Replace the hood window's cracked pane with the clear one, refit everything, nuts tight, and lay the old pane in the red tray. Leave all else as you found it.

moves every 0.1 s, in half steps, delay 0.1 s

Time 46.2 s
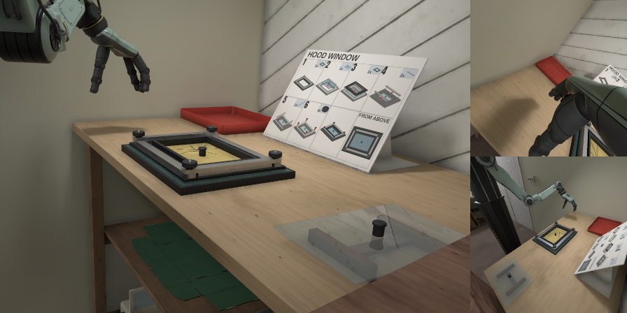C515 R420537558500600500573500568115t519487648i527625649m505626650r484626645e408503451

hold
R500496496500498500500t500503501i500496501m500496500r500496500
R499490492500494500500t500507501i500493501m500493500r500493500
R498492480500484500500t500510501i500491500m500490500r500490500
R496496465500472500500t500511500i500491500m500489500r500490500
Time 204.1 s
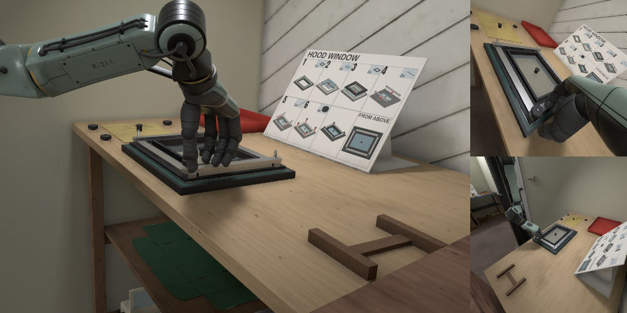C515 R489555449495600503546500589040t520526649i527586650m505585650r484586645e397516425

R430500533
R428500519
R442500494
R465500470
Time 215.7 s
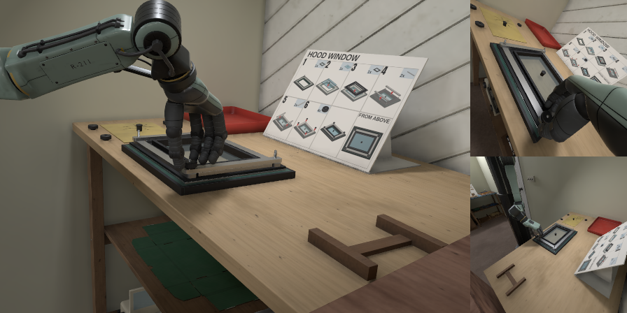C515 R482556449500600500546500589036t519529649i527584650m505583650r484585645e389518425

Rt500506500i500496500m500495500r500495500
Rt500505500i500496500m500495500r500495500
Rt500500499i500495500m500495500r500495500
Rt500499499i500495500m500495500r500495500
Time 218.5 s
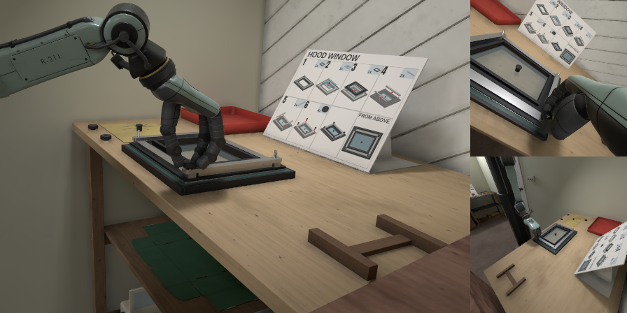C515 R483556449500600500588500548020t519536648i528574650m505574650r484569645e375520427

R500500500500514500500
R500500502500514500500t504516495i499490496m501493497
R500500502500512500500t503512497i499492498m500494498
R500500500500518500500t503514496i499491497
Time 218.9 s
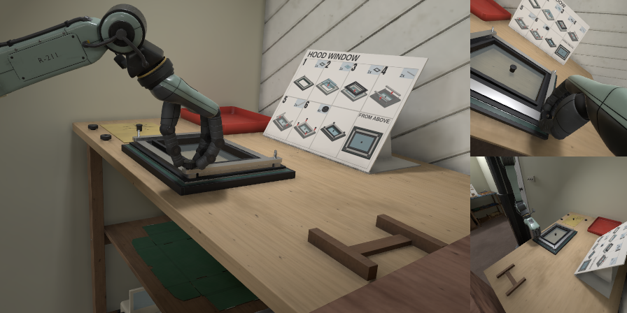C515 R483556449500600500593500538020t520536648i527574650m505574650r484569645e373520427

R500500500500530500500t503516495i499490497
R500500502500530500500t503514496i499491497
R500500500500520500500t503513497m501495498
R500500500500514500500t503514496
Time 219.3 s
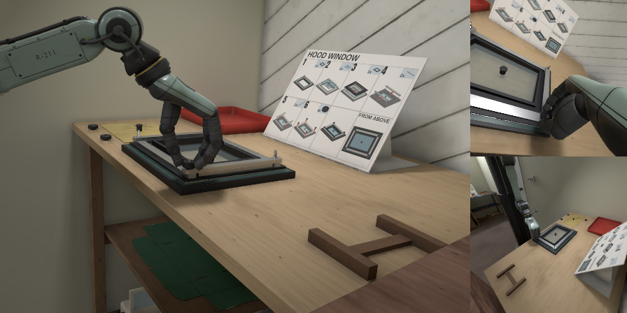C515 R483556449500600500598500521020t520536648i527574650m504574650r484569645e372520427

R500500500498514500500t504516495i500490496m501494497
R498500500498514500500t504519494i500489496m501493497
R500500500500512500500
R500500500500512500500m500492497
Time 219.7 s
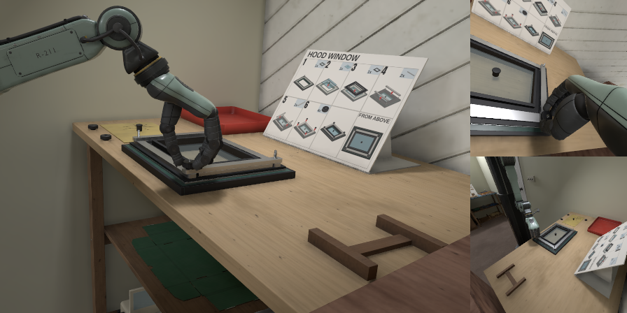C515 R483556449500600500599500511020t519536648i527574649m505574650r484569645e371520427

R500498500500514500500
R500500500500496500500
hold
hold
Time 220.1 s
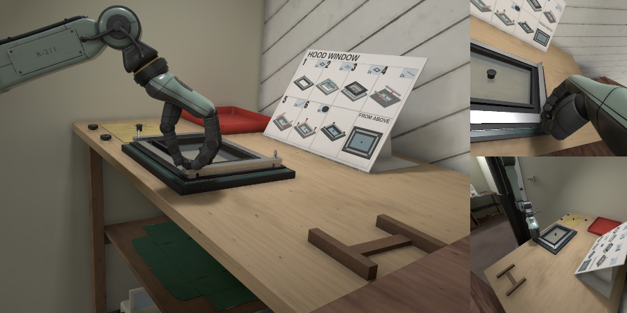C515 R483556449500600500600500508019t520536648i528574649m505574650r484569645e371520427

hold
hold
R500500498500514500500
R502500498500528500500
R502500498500534500500
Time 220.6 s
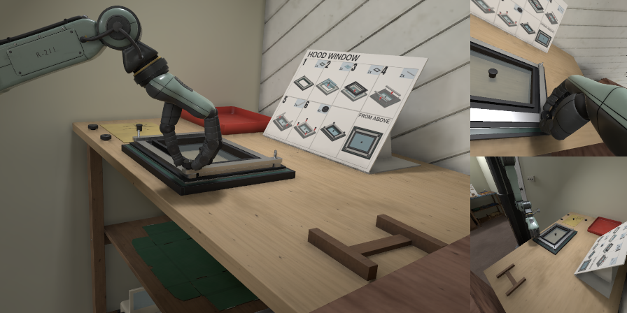C515 R483556449500600500600500502019t519536648i528574649m505574650r484569645e371520427

R500500498500536500500
R500500498500536500500
R500500498500536500500
R500500498500538500500
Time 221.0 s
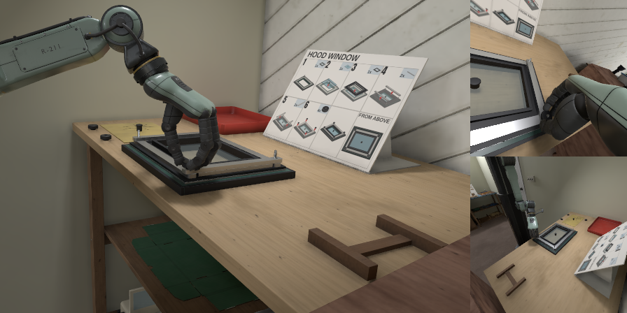C515 R483556449500600500597500475020t519536648i528574649m505574650r484569645e373520428

R500500498500538502500
R500500498500536502500
R500500498498536500500
R500500496498538500500
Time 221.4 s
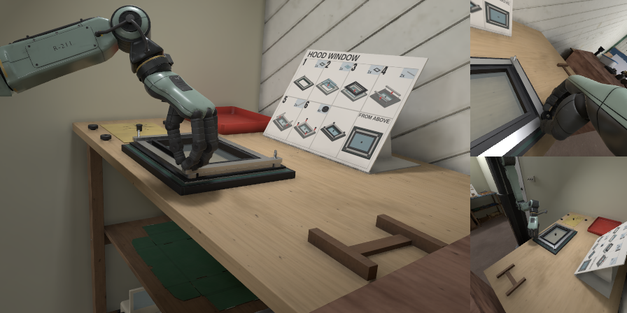C515 R483556449500600501588500452020t517535648i528574649m504575650r484569645e376520430

R500500496500538502500t507519494m501491496
R496500496500536502500
R496500496500536502500
R497500494500538502500
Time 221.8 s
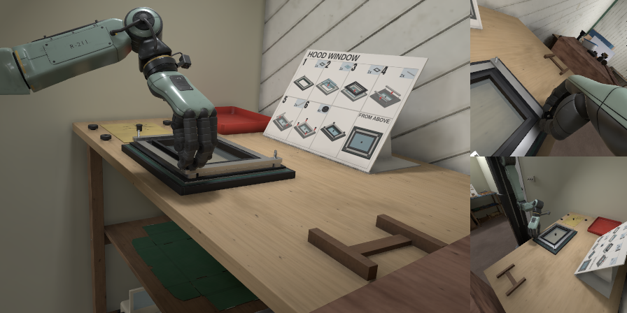C515 R484556450501600500569500428019t520536648i528572649m505575650r484569645e384519434

R496500496500536502500
R494500495500522502500
R494500495
Rt501517495i499492498m501489496
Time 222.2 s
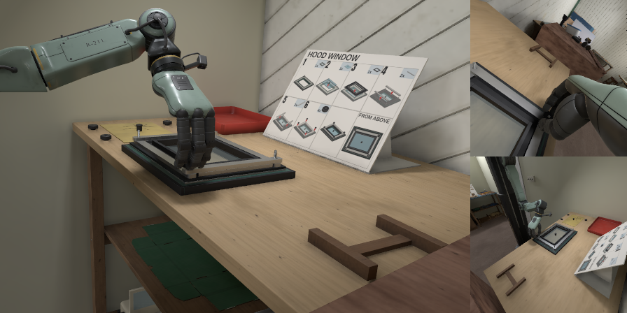C515 R484556449501600500553500415017t523537647i528572649m505575650r484569645e388518436

hold
R498498500500500500500
Rt499517495
hold
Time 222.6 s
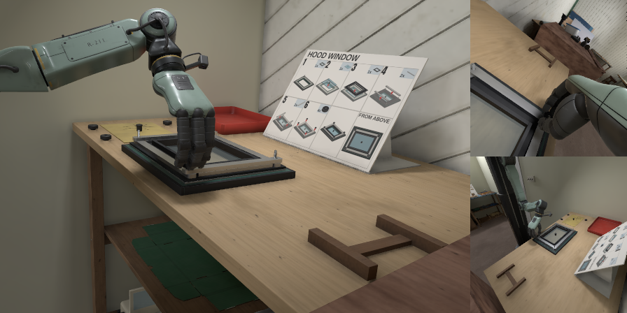C515 R484556449501600500553500415017t523538648i528571649m505575650r484569645e388518437

hold
R498500500500500500500
hold
Rt498516495
hold
Ri499493497
Rt499507498i499497499m500495498
Rt501500500i501500500m500499500
R498498500t500499500i500501500m500501500r500501500
hold
Rt500499500i500501500m500501500r500502500
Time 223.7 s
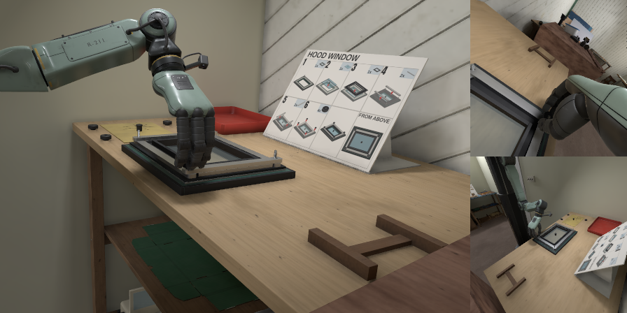C515 R484556449501600500553499415021t523535648i528573649m505577651r484570645e388518437

Ri500501500m500501500r500502500
Rt499495500i500506500m500506499r500506500
Rt498490500i500513500m500509499r500512500
Rt498492500m500507499r500513500
Rt498496501i500506501r500510500
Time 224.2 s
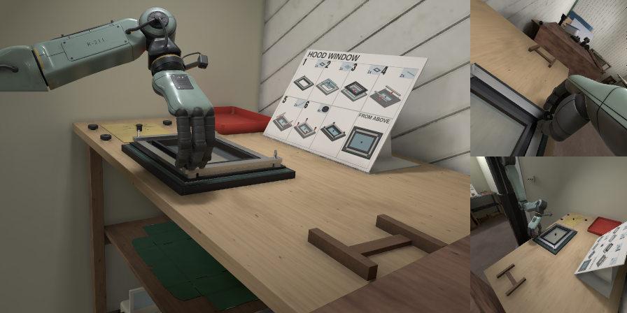C515 R484556449501600500553500415032t522531648i528579649m505583650r484576645e388518437

hold
hold
R498502498500494502500
R494502497500484502500t499500500
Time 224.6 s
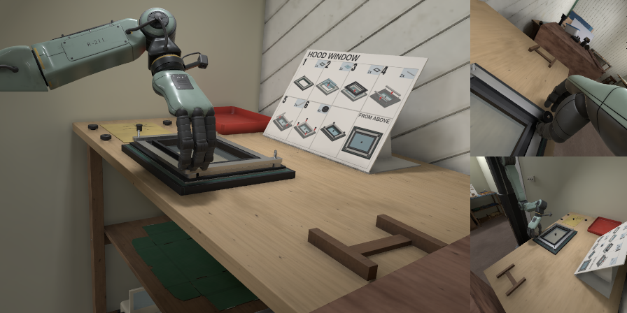C515 R484556449501600500553500415040t520526649i528586650m505586650r484586645e388518437

R494502497500474502500
R496500498500468500500
R498498500500466500500
R498500500500466500500
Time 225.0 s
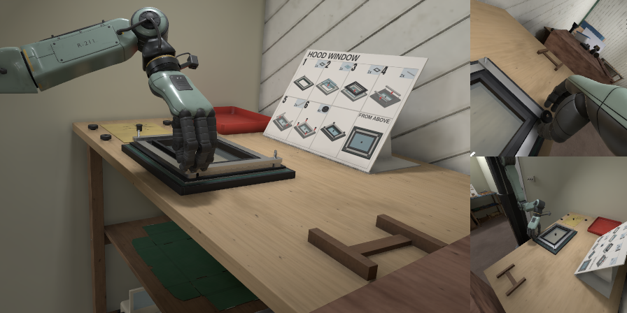C515 R483556449500600500570500429041t519526649i528585650m505586650r484586645e382519433

R500500500500466498500
R500500498500464498500
R500500500500464500500
R498500500500466500500
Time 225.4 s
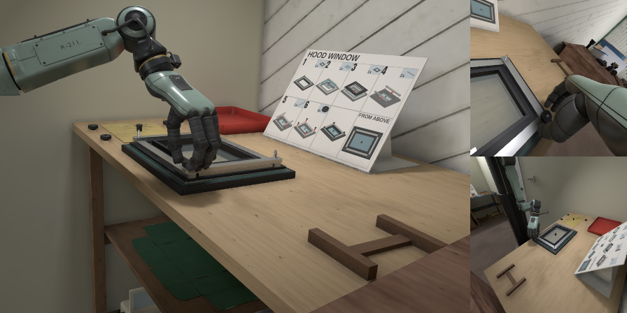C515 R483556449500600500585500447041t519526649i528585650m505586650r484586645e377520431

R500500500502466498500
R500500500502466500500
R500498500500466500500
R498500500500466498500
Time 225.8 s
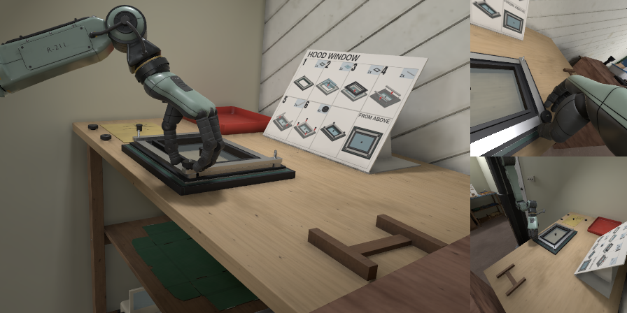C515 R483556449500600500596500472041t519526649i528585650m505586650r484586645e373520429

R498502498500466500500
R500500498500466500500
R502498500502466498500
R500500500502464500500
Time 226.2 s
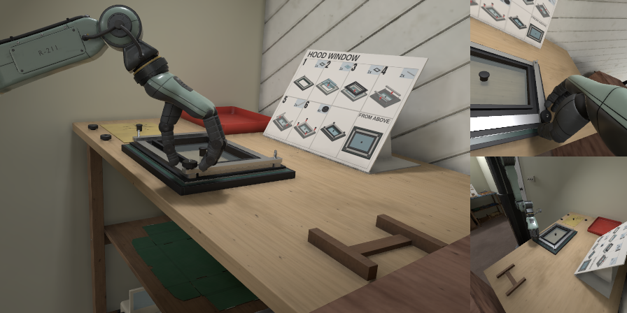C515 R483556449500600500600500499041t519526649i528585650m505586650r484586645e371520427

R498500500500464500500
R500500500500466500500
R500500500500466500500
R500498500500466500500
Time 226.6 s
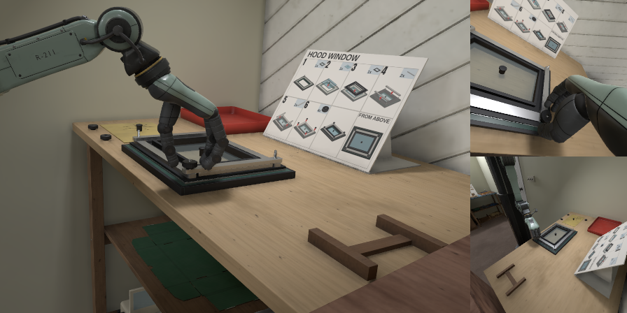C515 R483556449500600500597500526041t519526649i528585650m505586650r484586645e372520427

R498500500500466500500
R500500500502466500500
R500500500502466502500
R500500498500466502500
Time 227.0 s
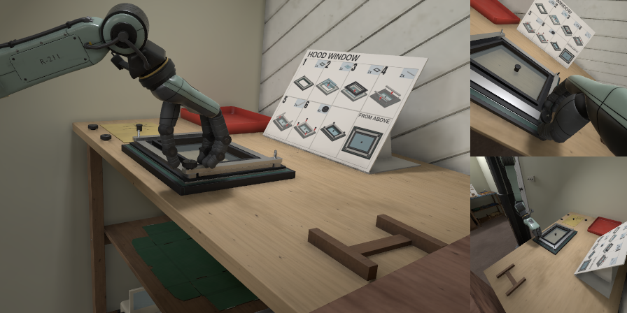C515 R483556449501600500584499554041t519526649i528585650m505586650r484586645e377520427

R500500500500464500500
R500500500500464500500
R498500500500466500500
R500500500500466500500
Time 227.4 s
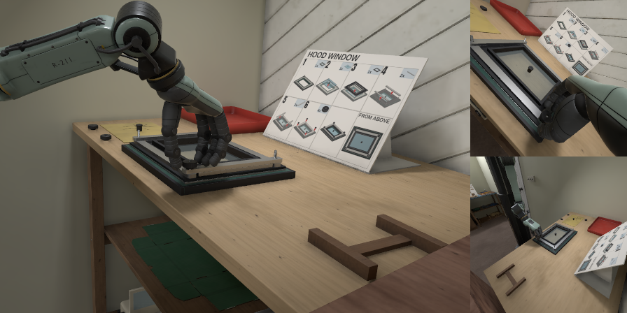C515 R483556449500600500569500573041t519526649i528585650m505586650r484586645e382519426

R500500500500468502500
R500500498500474502500
R500500498500482500500
hold
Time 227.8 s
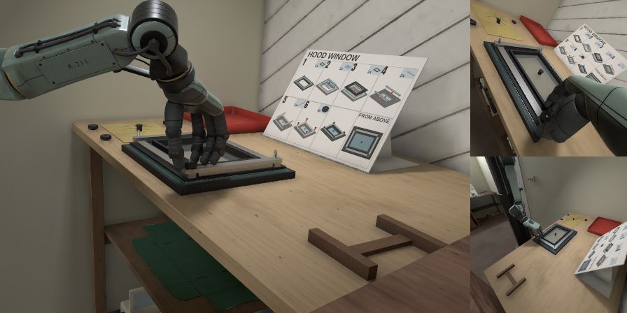C515 R483556449500600500549500587041t519526649i528585650m505586650r484586645e388518425

hold
hold
hold
hold
hold
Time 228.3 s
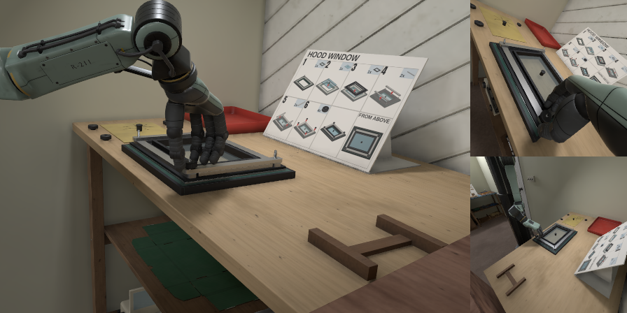C515 R483556449500600500546500589041t519526649i528585650m505586650r484586645e389518425

hold
R500502500
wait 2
Rt500501500i500498500
Rt500505500i500495500m500497500r500496500
Rt500506500i500494500m500495500r500495500
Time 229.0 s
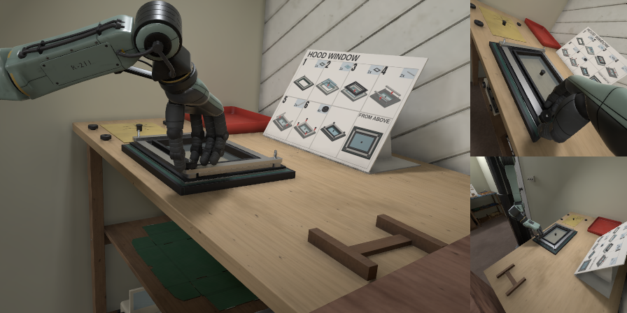C515 R483556449500600500546500589039t519527649i528584650m505586650r484586645e389518425

Rt500505500i500494500r500495500
Rt500505500i500494500m500495500r500495500
Rt500505500i500494500m500495500r500495500
Rt500505500i500493500m500495500r500495500
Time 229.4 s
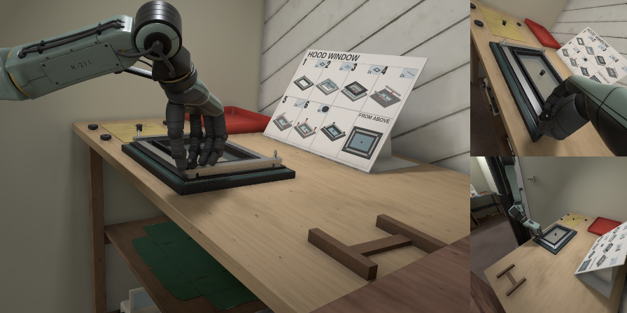C515 R483556449500600500546500589026t520533649i528577651m505580650r484579645e389518425

Rt500499499i500499499m500495500r500495500
Rt500499499m500495500r500495500
Rm500495500r500495500
Rt500501500i499498500m501500500r500496500
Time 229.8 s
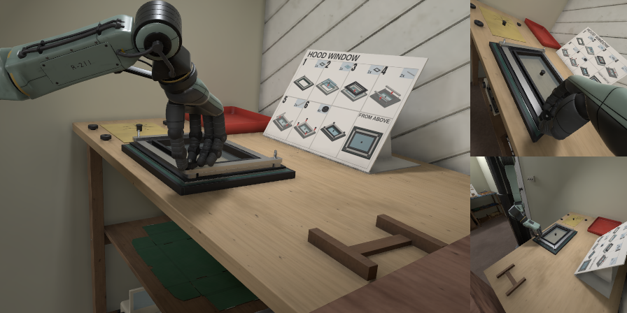C515 R483556449500600500546500589024t519533649i528577650m505574650r484573645e389518425

R500498498t501510498i499494499m500499499
Rt502518496i499489497m500496498
Rt502518495i500488496m500494497
Rt501513497i500490497m501495498
R500500500500510502500t501515496i499489497
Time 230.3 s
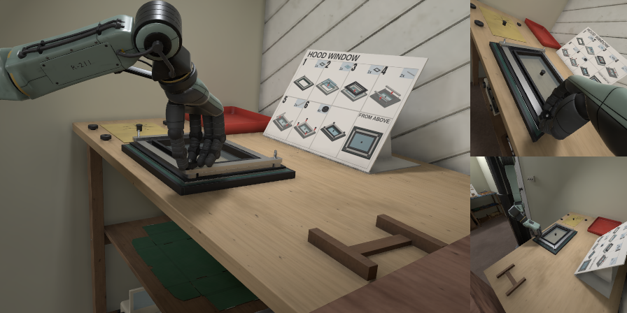C515 R483556449500600500546500589020t520536648i528576650m505574649r484570645e389518425

R500498500500526502500t501513496i499490497
R500498500500536500500
R500498500500538500500t503515496i499489497
R500498500500538500500t505518495i499488496m500494498
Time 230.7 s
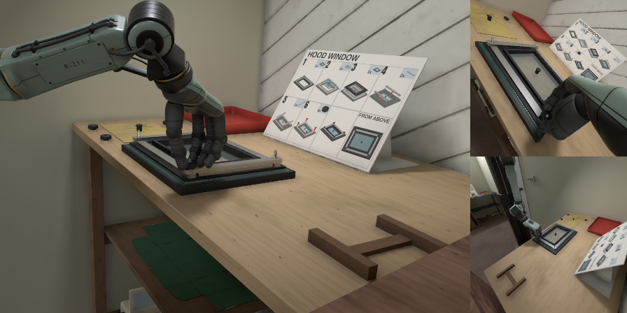C515 R483556449499600500563500577021t517535648i528575650m506574650r484570645e384519426

R502498500500538498500t506520494i499487495m500493497
R500498500500538498500i499488496
R500498500498538500500t508520494
R502498500498538500500
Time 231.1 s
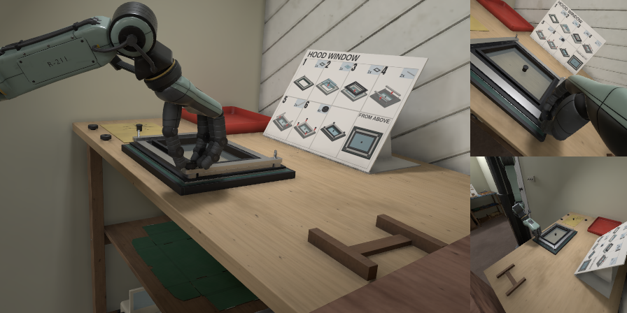C515 R483556449499600501581500559019t516536648i528574650m505574649r484570645e378520426

R502500498500538500500
R502500498500538500500
R502500498498538500500
R502500498498538498500t510520494
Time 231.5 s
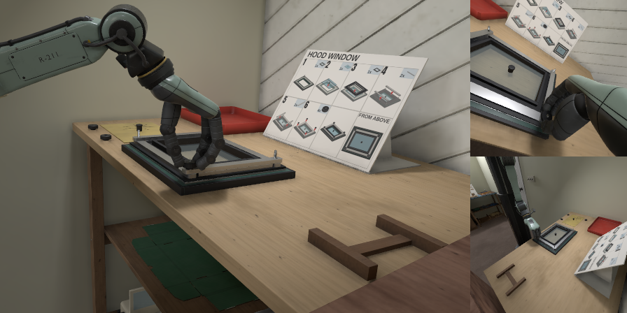C515 R483556449499600501594501534020t515536648i528574650m505575650r484570645e374520427

R502500498500540498500
R502500498500540500500t512520494
R502500498498538500500
R502500500498538500500t513520494i498488496m500495498
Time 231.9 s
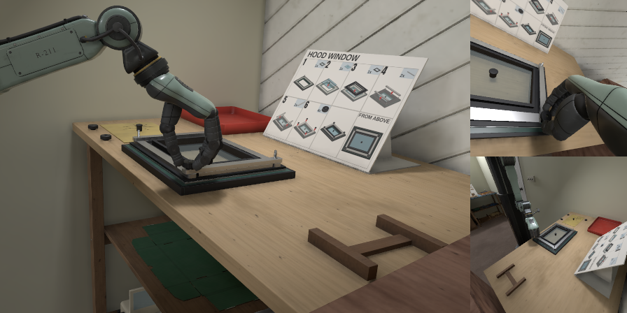C515 R483556449500600501600500505019t514536648i528574650m505573649r484570645e371520427

R500500502500540502500
R502500500500540502500
R502502496498538500500
R499502494498538500500t501517495m501492497
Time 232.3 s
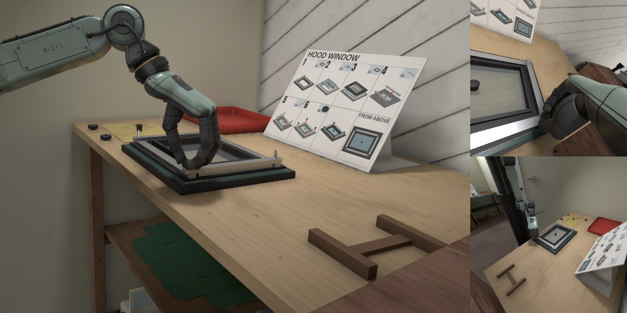C515 R483556450500600501597501476018t524537648i527573649m505575650r484570645e373520428

R499502494500538502500
R499502494498530502500t497514496m501491497
R495502491498514502500
R495502491
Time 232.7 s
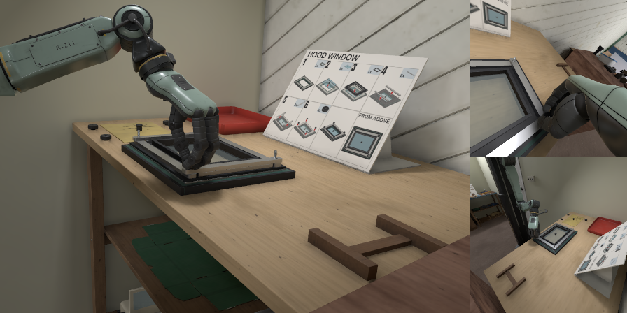C515 R484556450500600501587500451015t526539647i527570649m505575650r484570645e377520431

Rt496514496i500493498m500490496
R500500498500500500500
hold
Rt496517495i499493498m501489496r500499500
